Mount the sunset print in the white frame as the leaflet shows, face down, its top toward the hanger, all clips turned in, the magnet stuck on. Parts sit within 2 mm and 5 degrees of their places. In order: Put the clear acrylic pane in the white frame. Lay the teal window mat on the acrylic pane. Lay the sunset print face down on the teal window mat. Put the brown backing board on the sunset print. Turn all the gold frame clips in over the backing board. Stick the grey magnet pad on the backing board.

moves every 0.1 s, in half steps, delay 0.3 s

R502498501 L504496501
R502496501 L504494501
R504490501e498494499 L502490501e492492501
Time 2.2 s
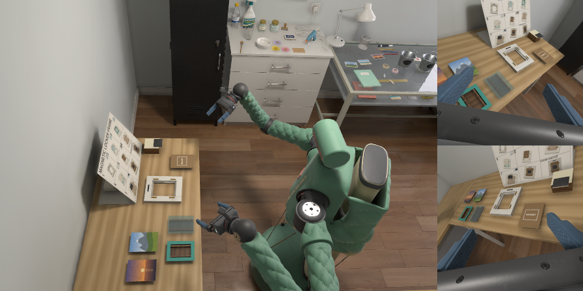C548 R512839605433545441450531581110e611917675 L507823446440549564572497569110e621838324

R504482501e500486497 L502482501e492482501
R503474503e500478497 L504474501e492474501
R502468501e500472497 L504468501e493468499
R503462500e498466499 L504462501e492462501
R504456501e496460499 L502454501e489456501
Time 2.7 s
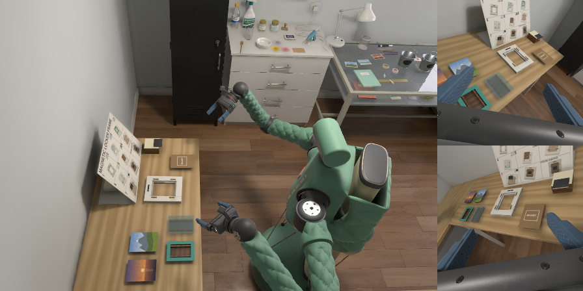C548 R512837605433545441450531581110e611915675 L507821446440549564572497569110e620836324

R503448503e493454499 L502446501e486458501
R503442503e492450501 L503442503e484456500
R503450500e494454498 L504448501e489456501
R503454500e497460497 L504454501e492456501
R502454501e497458497 L504452501e492456501
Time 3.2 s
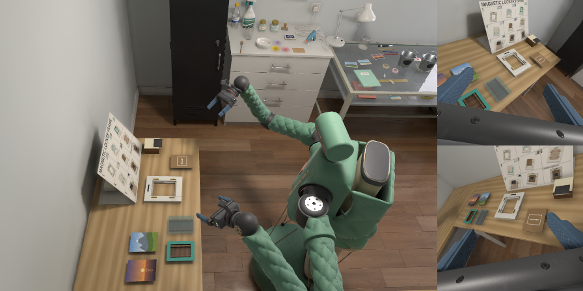C548 R512826605433545441450531581110e610905675 L507810446440549564572497569110e620826324

R503454503e498458499 L503454500e492456501
R503458503e500462497 L502456501e492456501
R504456501e500460497 L503456503e492456501
R504452501e497458497 L504452501e492454501
R504454501e497458497 L504454501e492456501
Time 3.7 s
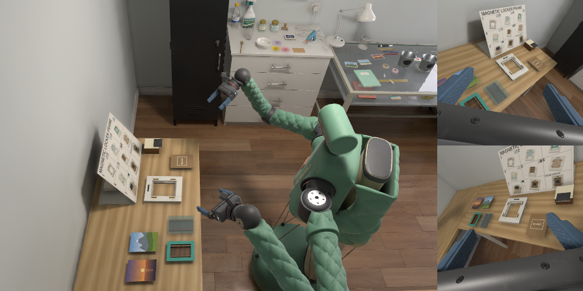C548 R512814605433545441450531581110e610893675 L507798446440549564572497569110e620815324

R503456500e497460497 L504454501e489458501
R502456501e498460499 L503454503e489456501
R503454503e498458499 L502454501e492454501
R503456503e500460497 L503458500e492456501
R504454501e498460496 L504454501e492456501
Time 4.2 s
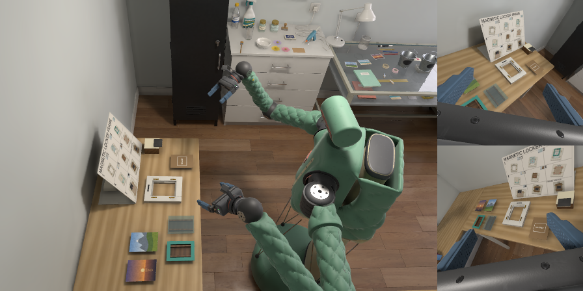C548 R512803605433545441450531581110e610882675 L507787446440549564572497569110e620804324

R503450500e497456497 L504450501e489452501
R504450501e496454499 L503448503e489450501
R503454503e496458499 L504452501e489456501
R503456503e497460497 L504456501e489460501
R502456501e497460497 L504456501e489458501
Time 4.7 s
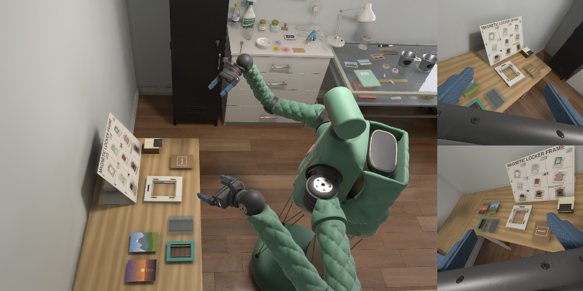C548 R512791605433545441450531581110e610870675 L507775446440549564572497569110e620792324

R503456500e498460496 L503456503e490454499
R504454501e500458497 L503454503e492452501
R504452501e498456499 L504450501e489452501
R503452503e497456497 L504450501e489454501
R503452503e495456496 L503450500e489454501
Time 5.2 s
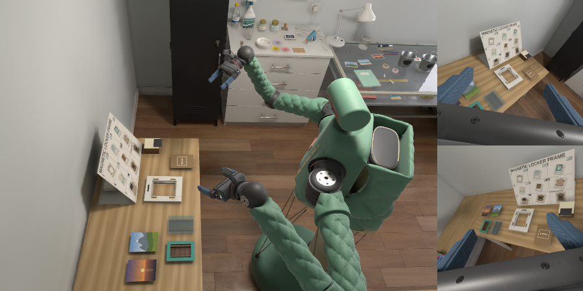C548 R512780605433545441450531581110e610859675 L507764446440549564572497569110e620781324

R504454501e497458497 L503452500e489454501
R504454501e497458497 L504454501e489454501
R504454501e497458497 L503454503e489454501
R503452503e497456497 L503452503e489454501
R503452503e497456497 L504452501e489454501
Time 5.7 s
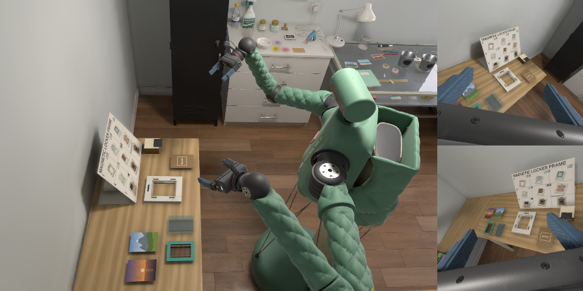C548 R512768605433545441450531581110e610847675 L507752446440549564572497569110e620769324

R504458501e500460497 L504456501e492454501
R504462501e501464496 L504462501e494454501
R504470501e502470494 L504468501e494460501
R503478503e501480496 L504476501e492472501
R503484503 L503484503e487486500
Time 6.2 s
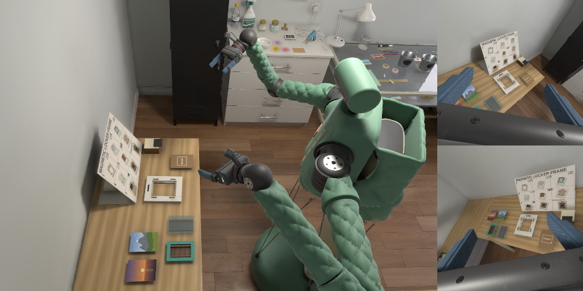C548 R512757605433545441450531581110e610835675 L507741446440549564572497569110e620757324

L503492503e486494501
hold
hold
R504496501
hold
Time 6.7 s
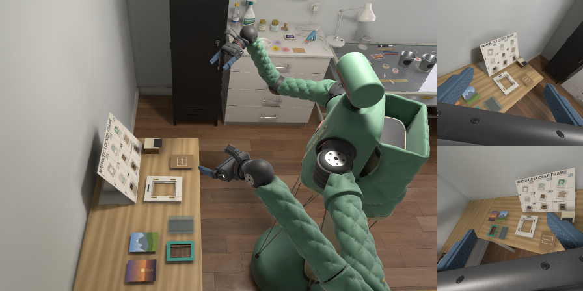C548 R512753605433545441450531581110e611830675 L507737446440549564572497569110e621751324

R503498500 L503500503
R498506496501502506500 L494516508507504498500
R491516489501502511500 L483538514514508493500
R483530480502504520500 L471562523522514490500
R478536474504504524500 L464580527526516488500
R476542470502506525500 L459592531530518486500
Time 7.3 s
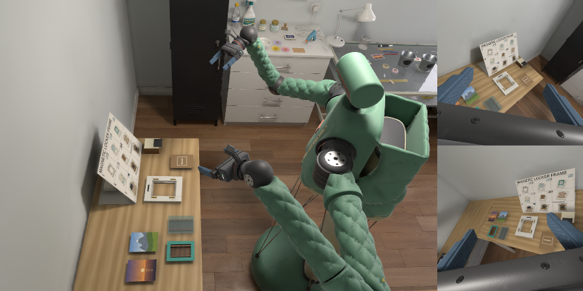C548 R512754604432545442450530581110e611831675 L506739447441548565573496569110e621751324

R476538472502506525500 L462588530530518486500e439538504
R478542474502506525500 L460590532530518486500
R478540474502506525500 L463588529529514487500
R478540474502506525500 L471594523523504488500
R479540472502504525500 L479598516517492488500
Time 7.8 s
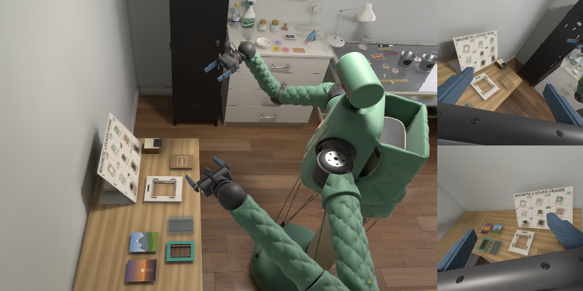C548 R505764598422531446449519584110e616845666 L496760453457536583580472554110e613757324

R479540472502504525500 L488602511511478491500
R479540472502506525500 L495606506505470491500
R479538472502506525500 L499608504502466491500
R479538472502506525500 L497608503502466491500
R476542472502506525500 L495610503502464491500
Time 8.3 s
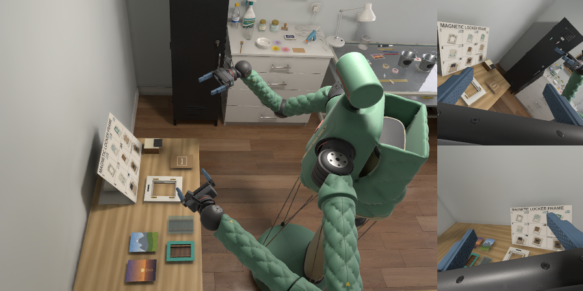C548 R499774591415516449450507586110e622860653 L487783458461523589577455545110e604763325

R476542472502506525500 L493610502499464492500
R476540472504506527500 L495610509494468492500
R479540472504506527500 L498608514488470493500
R479540475502506525500 L499606523479472491500
R481540473501504527500 L500606528472474490500
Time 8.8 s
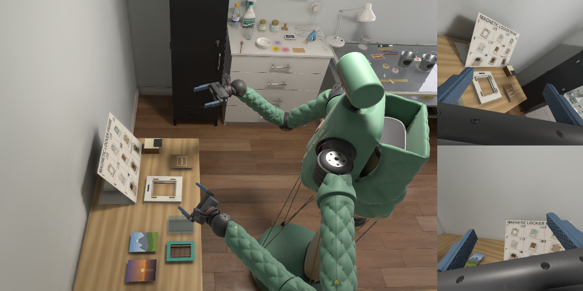C548 R492786582411495455455493589110e629873639 L485815459436525572554448566110e597762326

R481540473502504525500 L500604528469476490500
R480540471502506525500 L500604528469476490500
R482536472502506525500 L501600527469478490500
R484532479499504523500 L501598527469478490500e387552570
R491518505493498518500 L501598527471476491500e385556581
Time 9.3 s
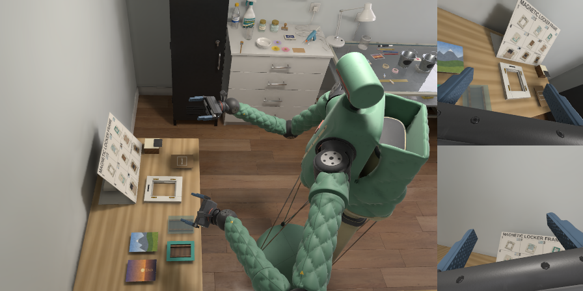C548 R486796575412476458462482590110e635879630 L484842463424540551534457584110e571765334

R497502531487494513500 L500598528471476491500e388560591
R504486558484492507500 L501600530469476490500e392562598
R507478563481490505500 L504594527471478491500
R509476555483490504500 L503576521475482492500
R507482535487492503500 L503550513484486494500
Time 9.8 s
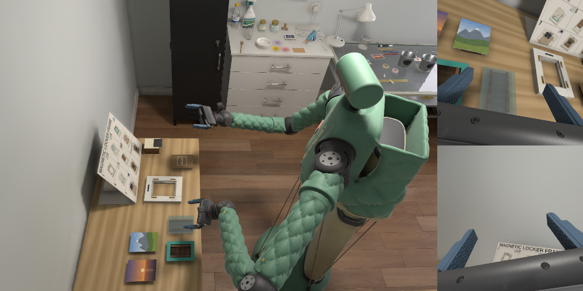C548 R481805572418457461468478592110e635875638 L483872471421559519510482598110e543780352

R506488515 L503522505491492498500
R505494504
hold
hold
hold
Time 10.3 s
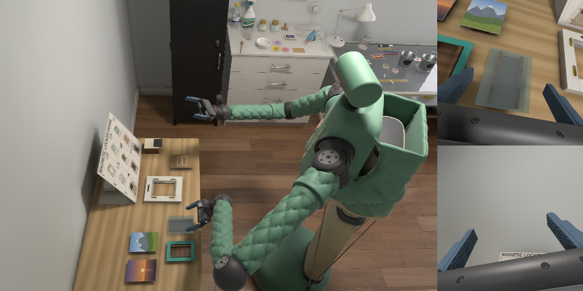C548 R482801584422451462462489592110e635863656 L483890476424565496495500600110e527791369

hold
R503496503
L502494501
R506494499
hold
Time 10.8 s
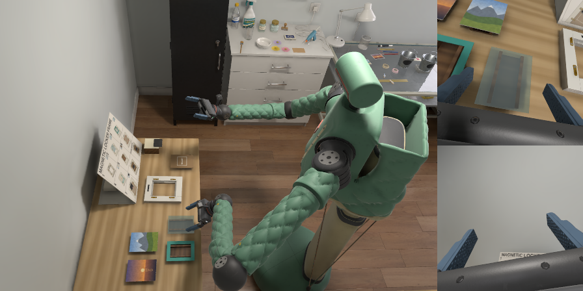C548 R482801584422451462462489592110e635863656 L484890476424565496495500600110e527791369

hold
R503498503 L502500501
L499510502
L494524501
L490540499500502500500
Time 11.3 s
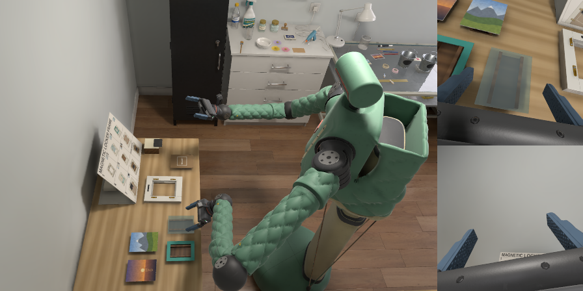C548 R482800584422451461462489592110e635863656 L483890476424565496495500600110e527791369

L490548499e488518521
L494536501
L499518502
L503506500
hold
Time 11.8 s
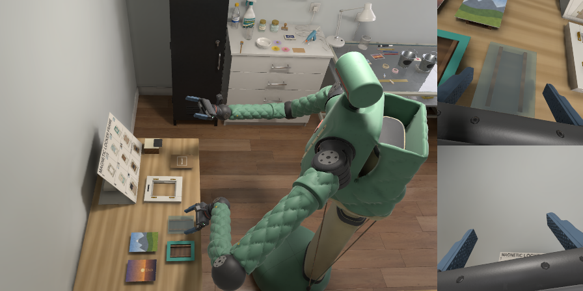C548 R482801584422451461462489592110e635863656 L481898475424565496495500600110e526794371

hold
L503496500500500500485
hold
hold
hold
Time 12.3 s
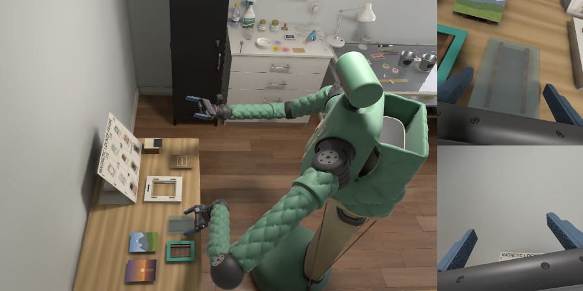C548 R482801584422451461462489592110e635863656 L481901476424565497496500600110e525796373

hold
L502498501500500500495
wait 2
R504494511497498500500 L503480503
R504488527492496501500 L501464508
R506482546485492503500 L492458532
R508480559482490503500e496442561 L484462560
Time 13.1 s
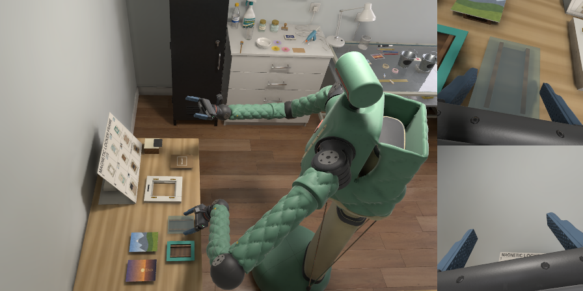C548 R482801584422451461462489592110e635863656 L481901476424565497495500600099e525795372

R507478566481490505500 L478474583e452510564
R507480566479488503500 L474488593500502500500e447516579
R507478563479488503500 L472492599e447520589
R510480560480490502500 L475492599e453522588
R517492551483496499500 L473492598502502501500e456520591
